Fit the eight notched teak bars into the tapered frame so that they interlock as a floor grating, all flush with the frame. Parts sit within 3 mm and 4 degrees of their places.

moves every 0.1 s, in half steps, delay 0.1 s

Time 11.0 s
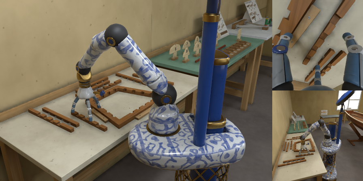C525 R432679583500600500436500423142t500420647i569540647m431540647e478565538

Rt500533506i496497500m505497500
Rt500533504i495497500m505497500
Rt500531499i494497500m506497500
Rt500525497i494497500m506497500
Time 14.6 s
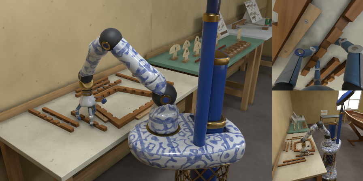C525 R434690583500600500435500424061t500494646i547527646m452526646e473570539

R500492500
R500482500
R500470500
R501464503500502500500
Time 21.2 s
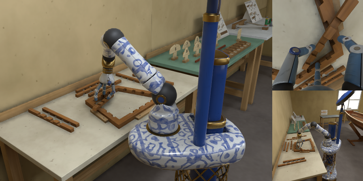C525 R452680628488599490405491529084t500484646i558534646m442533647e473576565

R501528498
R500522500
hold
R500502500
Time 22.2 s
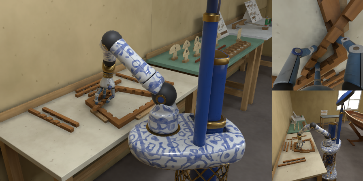C525 R452685628487599490405491529068t500493645i552530646m448530647e471579567

Rt500507498i496497501m505497500
Rt500509496i495495501m506495500
Rt500509496i494493501m508492500
Ri493492501m508490500
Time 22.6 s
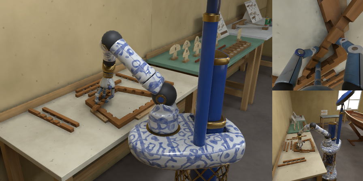C525 R452685628487599490405491529063t500496645i549530647m451531646e471579567

Ri493490500m508488500
Rt500508495i493489500m507487500
hold
hold
R500492500
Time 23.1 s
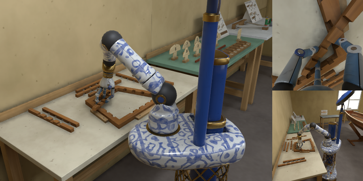C525 R452685628487599490405491529061t500495645i548528647m453527647e471579567

R500482500
R500470500
R502464504500502500500
R509466515503506499500
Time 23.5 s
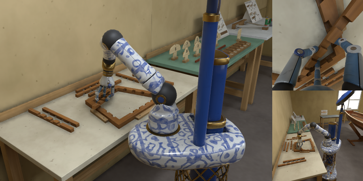C525 R452682628487599490405491529061t500494646i547528647m453526647e472577565

R514472530503512499500
R519482541506518499500
R525494544508524498500
R523502543509528496500
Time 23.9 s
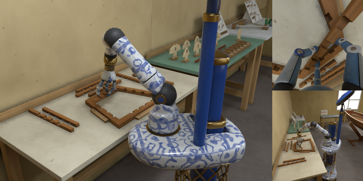C525 R455676634487599494408490537061t500494646i547528647m453526647e474576566

R519506541509528496500e487518506
R516514534508524498500e484520507
R515520528507520497500
R511522521505516496500
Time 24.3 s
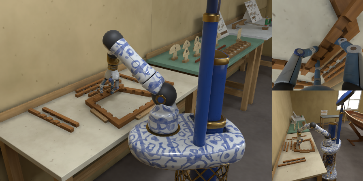C525 R460677643489599503417489554060t500494646i547528647m453526647e472579568

R508520514504512498500
hold
R502502501
hold
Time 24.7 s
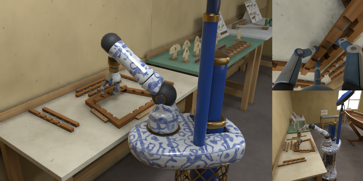C525 R462681647491599506422489562060t500494646i547528647m453526647e470582570

hold
R500504500
R499508502
R497508501501498498500
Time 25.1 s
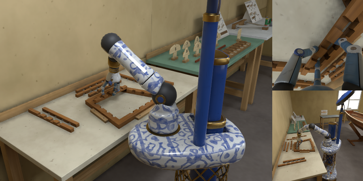C525 R462682647491599506422489562060t500494646i547528647m453526647e470582570

R497508501
hold
R502502501
R502500504
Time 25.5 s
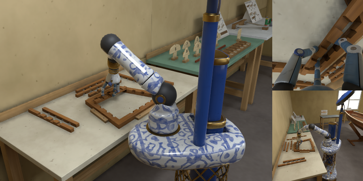C525 R461684647492599506421490561060t500494646i547528647m453526647e469583570

R501500503503500499500
R502500501501500498500
R503500499499500497500
R504500498498500496500
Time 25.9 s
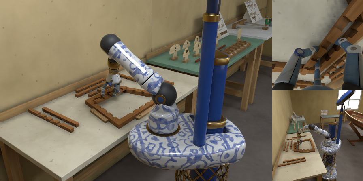C525 R462684647493599507421490561060t500494646i547528647m453526647e469583571

R501498498498500496500
R500500500496500495500
R500500500494500494500
R499502502494500491500
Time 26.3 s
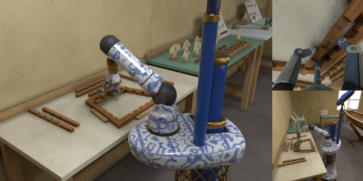C525 R462684647496600504421494561060t500494646i547528647m453526647e468585571

R497502501495500492500
R498506499498500496500
R500510500
R500512500
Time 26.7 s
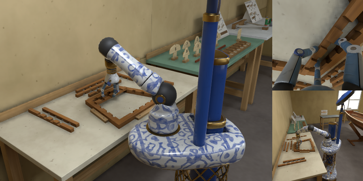C525 R462685647500600501421499561060t500494646i547528647m453526647e466588572

R500512500
R500510500
R500510500
hold
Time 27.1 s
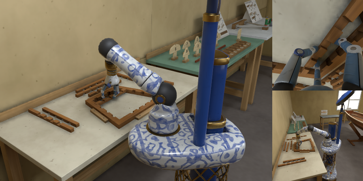C525 R462688647500600501421499561060t500494646i547528647m453526647e466589573

hold
Rt500490501i510506500m490506500
Rt500485500i514508499m485509499
Rt500488498i518510497m480511497
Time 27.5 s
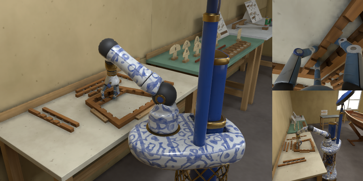C525 R462688647500600501421499561066t500491646i550529648m451528647e466589573

Rt500491500i512507498m486508497
Rt500500501i502501499m498502499
Rt500503502i496497501m505498501
Rt500505501
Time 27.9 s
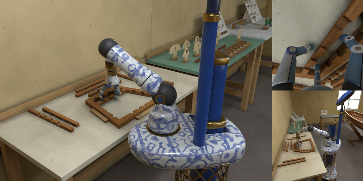C525 R462688647500600501421499561095t500480646i563537646m436536645e466589573

Ri496498501
Rm502499501
hold
hold
R501490498
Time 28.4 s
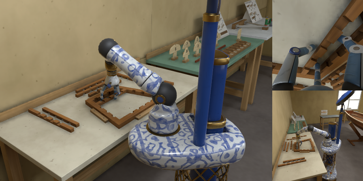C525 R462688647500600501421499561085t500484646i558534647m441534647e466589573

R501480498
R500472500499500502500
R497466498
R481464486500506500500
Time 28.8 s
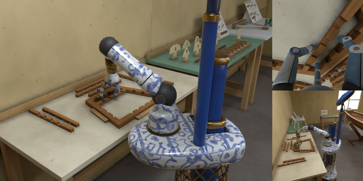C525 R462683647499600501421499561084t500485646i558534647m441534647e467587572

R463468469500514500500e487492461
R443482455500522500500
R432494446500528500500
R432498443498534499500
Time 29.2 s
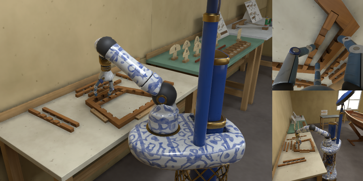C525 R452678639500600502429499571084t500485646i558534647m441534647e465585565

R434500447497536501500
R437502451499534502500
R441500451500534500500e477518457
R443498452500534500500
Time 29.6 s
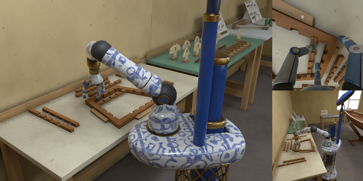C525 R437678627500600501451499587084t500485646i558534647m441534647e460587554

R443500455499534502500
R447500457499534502500
R447500457499536502500
R447500457497534501500
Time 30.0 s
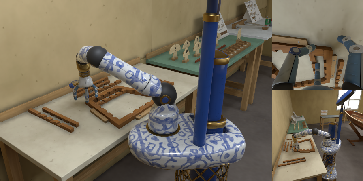C525 R425678617500600501477499597084t500485646i558534647m441534647e456591546

R447500457497534501500e486524473
R447500457499534502500
R445500456500534500500
R445500456500536500500
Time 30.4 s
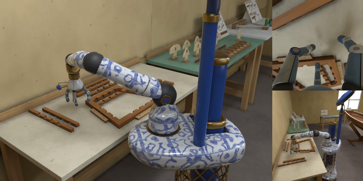C525 R413678608501600501503499600084t500485646i558534647m441534647e453595540

R443500455499536502500
R443500452499534502500
R440498453499534502500
R435500450499534502500
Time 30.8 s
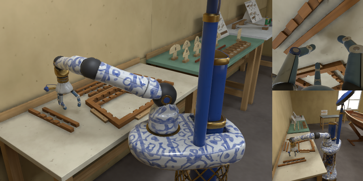C525 R400678597501600500530499595084t500485646i558534647m441534647e451600536

R434500447499534502500e488534490
R438502449499530502500
R444506453499526502500
R457508466499518502500
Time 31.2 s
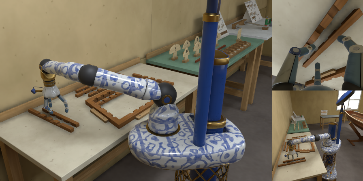C525 R385678586501600500553499585084t500485646i558534647m441534647e448607534

R470510476499510502500
R486506489499506502500
R495502497
R500500500
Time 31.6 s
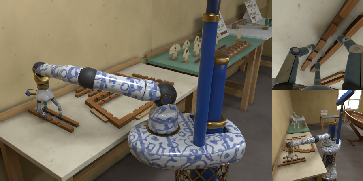C525 R380680582500600500559500580084t500485646i558534647m441534647e447611536

hold
R500502500
R497512505
R496526510501502498500
R497534508
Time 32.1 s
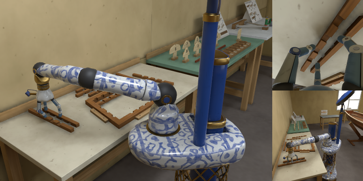C525 R380681582500600500559500581084t500485646i558534647m441534647e447612536

R498534503
R500528500
R500520500
R500510500
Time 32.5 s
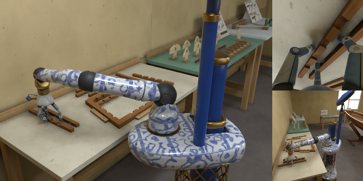C525 R379689583501600500560499580084t500485646i558534647m441534647e446616538

hold
hold
Rt500511498i492495500m508495500
Rt500513497i490494500m510494500
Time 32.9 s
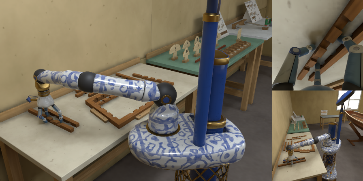C525 R379690583501600500560499580084t500485646i558534647m441534647e446617538

hold
Rt500507498
Rt500507497i496496500m504498500
Rt500509496i495495500m506496500
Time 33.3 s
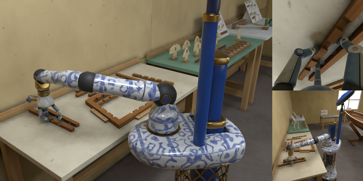C525 R379690583501600500560499580065t500495645i550530647m450530647e446617538

Rt500510494i494493499m507494499
Ri493491499m507492499
Rt500508495i492489499m507489499
Ri493488499m506487499
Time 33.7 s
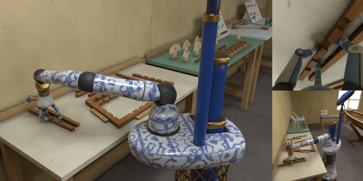C525 R379690583501600500560499580062t500497644i548529646m452530646e446617538

hold
hold
R500490500
R500480500
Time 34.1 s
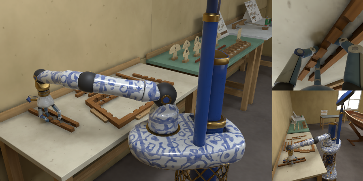C525 R379690583501600500560499580061t500495645i548528646m452527646e446617538

R501470498
R504464500
R524464508500496500500e507474481
R547466515501490498500e512464465
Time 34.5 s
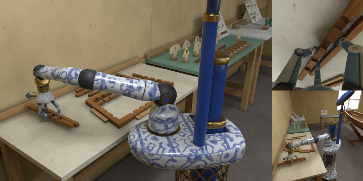C525 R380683583501600500560499580061t500495645i548528646m452527646e447613537

R573476522503480499500e517450458
R592490530503472499500e520448456
R600498529504468498500
R600500529502466497500
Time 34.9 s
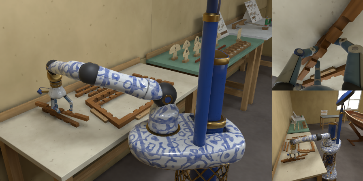C525 R397679589500600502545499589061t500494645i548528646m452527646e450603528

R597500530502464497500
R593498528504462498500e522460491
R590498526504462498500
R586498525504464498500
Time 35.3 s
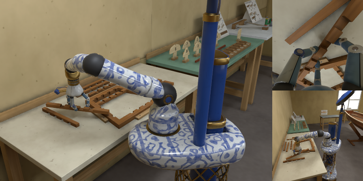C525 R418679595499600503519497598061t500494645i548528646m452527646e456592525

R582500528504464498500
R583500526504464498500
R581498525504464498500e524464515
R581498525504464498500e523466519
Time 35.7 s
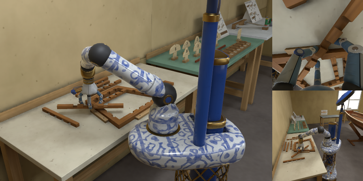C525 R437679600498600505491495599061t500494645i548527646m452527646e462582527

R583500526503464499500e530462528
R583500526503464499500
R586498525503464499500
R586498525503464499500
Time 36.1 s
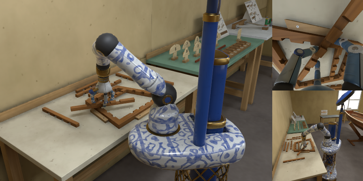C525 R455679606496600506463493593061t500494645i548527646m452527646e469574533

R587500526503464499500
R591500529503464499500e540472546
R595498529503466499500
R597498530501468498500
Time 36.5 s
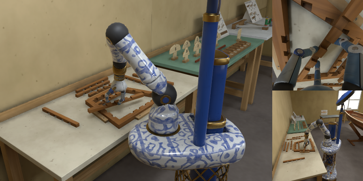C525 R475679612493600507439491579061t500494645i548527646m452527646e479565544

R589502528500472500500
R577504525502476501500
R558508517503484499500
R538510512501490498500
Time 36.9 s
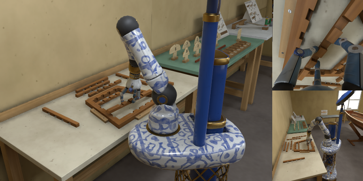C525 R494680617491599506424489565061t500494645i548527646m452527646e489561555

R517506506
hold
R500500500
hold
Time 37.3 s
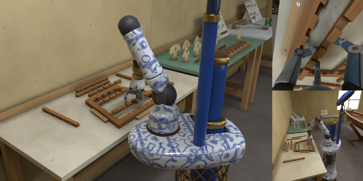C525 R497681618491599506422489562061t500494645i548527646m452527646e491561559

hold
R498500499499500497500
R496500500496500495500
R494502501496500495500e477514500
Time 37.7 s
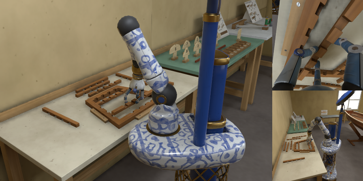C525 R497682618493600505422491562061t500494645i548527646m452527646e490561559

R496502502498498496500
R497504501499498497500
R500506500
R500506500
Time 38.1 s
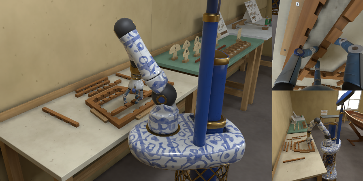C525 R496683619495600503421494562061t500494645i548527646m452527646e486564559

R500506500
hold
R502500501
R501502503501500498500
R501502503
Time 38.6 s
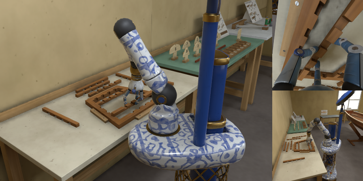C525 R496684619495600503422494562061t500494645i548527646m452527646e486564560

R502500501
R503500499498500499500
R503500499498500496500
R501500498498500496500
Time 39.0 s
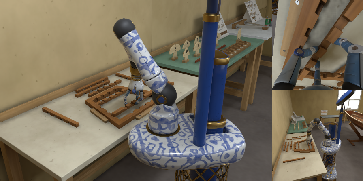C525 R497684619496600503421495562061t500494645i548527646m452527646e485564560

R500500500496500495500
R499500502495500492500
R497502501494500491500
R497502501493500493500
